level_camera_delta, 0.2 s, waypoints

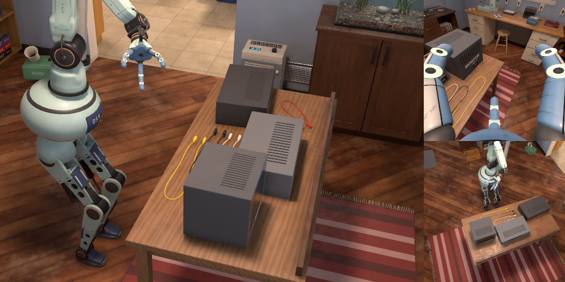R -215 917 1679, 17 30 -94, -91 42 -4, 140, tips 0 -78 147, 67 39 147, -67 39 147. Base. Camera 1307, 2 58 81, 100 -3 0

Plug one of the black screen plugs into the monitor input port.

R531518507512485500480t500510499i490494499m510494499 B500500500
